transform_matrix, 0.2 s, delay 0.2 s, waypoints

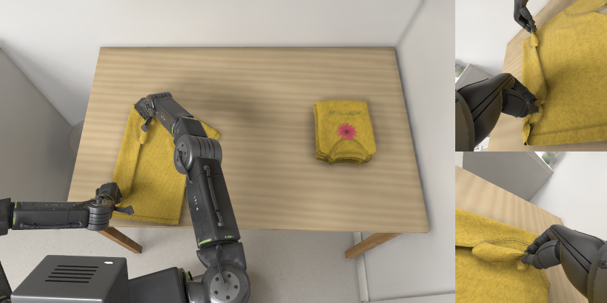R 706 -84 846, 0 -1 -100, 80 59 0, 0, tips 15 32 105, 17 45 106, 4 41 106, -10 38 103, -23 39 92. L 451 61 829, 0 0 -100, -100 6 0, 0, tips 10 -33 105, 17 -44 106, 6 -45 106, -11 -39 102, -23 -40 91. Base. Camera 20 -228 1952, 40 -7 -91, -26 -96 -4
right matrix: -0.594 0.804 0.004 0.706 0.804 0.594 -0.006 -0.084 -0.007 0.000 -1.000 0.846; gripper: 0.000; thumb: 0.015 0.032 0.105; index: 0.017 0.045 0.106; middle: 0.004 0.041 0.106; ring: -0.010 0.038 0.103; little: -0.023 0.039 0.092
left matrix: -0.056 -0.998 0.000 0.451 -0.998 0.056 0.003 0.061 -0.003 0.000 -1.000 0.829; gripper: 0.000; thumb: 0.010 -0.033 0.105; index: 0.017 -0.044 0.106; middle: 0.006 -0.045 0.106; ring: -0.011 -0.039 0.102; little: -0.023 -0.040 0.091
base: 0.000 0.000 0.000

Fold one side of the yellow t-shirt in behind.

right matrix: -0.579 0.815 0.012 0.715 0.815 0.579 0.001 -0.070 -0.006 0.010 -1.000 0.832; thumb: 0.018 0.067 0.085; index: 0.016 0.023 0.097; middle: 0.004 0.030 0.100
left matrix: -0.056 -0.998 0.000 0.451 -0.998 0.056 0.003 0.061 -0.003 0.001 -1.000 0.829; thumb: 0.018 -0.069 0.085; index: 0.016 -0.024 0.096; middle: 0.004 -0.033 0.100; ring: -0.011 -0.038 0.103
